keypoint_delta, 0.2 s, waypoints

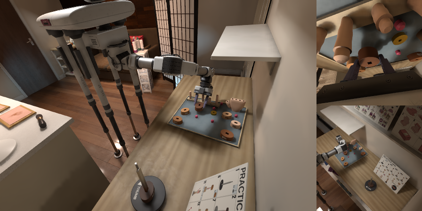R 198 624 788, -34 81 -49, 82 0 -57, 55. Base. Camera 680, -8 60 80, 99 14 0

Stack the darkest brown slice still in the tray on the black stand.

R479459473510500490496500504 B500500500
